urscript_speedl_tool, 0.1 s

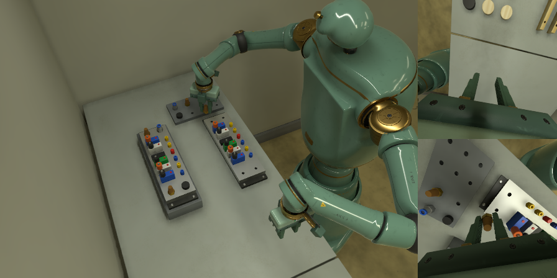R -67 1029 1066, 0 100 0, 95 0 -32, 24. L 174 937 461, 0 100 0, -92 0 -39, 36. Camera 1920, -4 75 66, 100 5 0

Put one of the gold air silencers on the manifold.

speedl(in_tool([-0.030, 0.066, 0.034, 0.02, 0.00, -0.65]), a=5) # right
rq_move(207) # right
speedl(in_tool([0.000, 0.000, 0.000, 0.00, 0.00, 0.00]), a=5) # left
rq_move(172) # left
